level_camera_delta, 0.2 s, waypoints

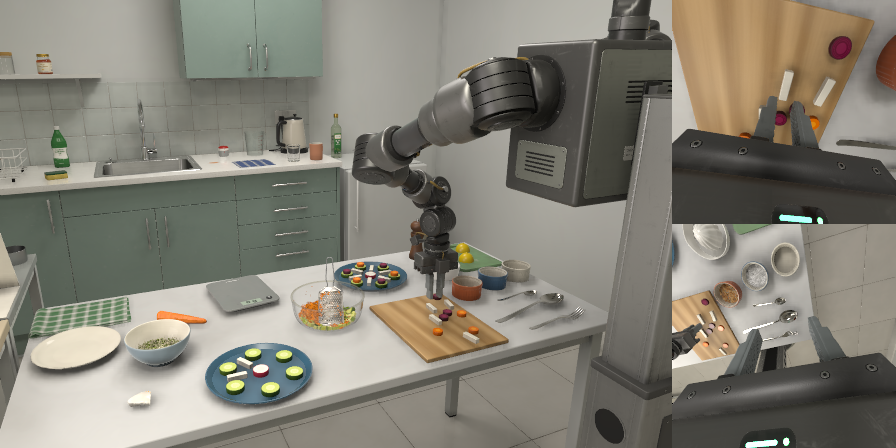R 591 293 1501, 0 100 0, 93 0 36, 60. L 268 596 1303, 1 100 0, 94 -1 33, 19. Base. Camera 665, 0 29 96, 100 1 0

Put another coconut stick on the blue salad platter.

R500500500 L500507500 B500500500
